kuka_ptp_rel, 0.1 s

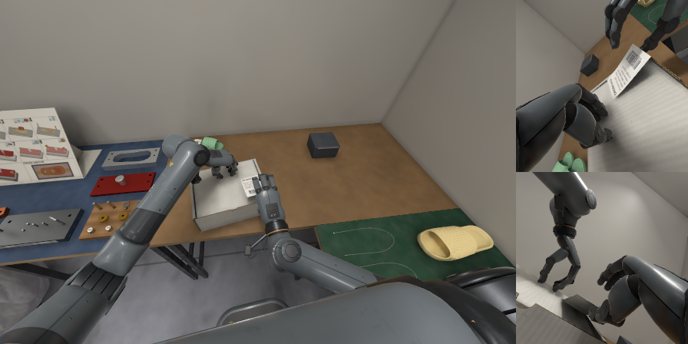R joints -10 39 -48 133 100 55 -91, 462 -90 981, 89 1 -46, 46 0 89, 43, tips 17 16 123, 26 75 124, 6 75 124, -15 75 121. L joints 30 21 -31 100 48 -72 -31, 577 11 941, 15 0 -99, -28 96 -5, 23, tips 17 -27 124, 25 -66 125, 6 -67 124, -14 -67 121. Torso joints 725. Base. Head -12 50. Camera 122 -17 1476, 63 -13 -77, -21 -98 0

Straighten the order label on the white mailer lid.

R: PTP_REL {A1 0.05, A2 -0.05, A3 0.00, A4 -0.12, A5 -0.03, A6 -0.02, A7 0.06}
R: GRIP(40.1)
L: PTP_REL {A1 -0.02, A2 0.02, A3 0.01, A4 0.05, A5 0.00, A6 -0.01, A7 0.00}
L: GRIP(25.9)
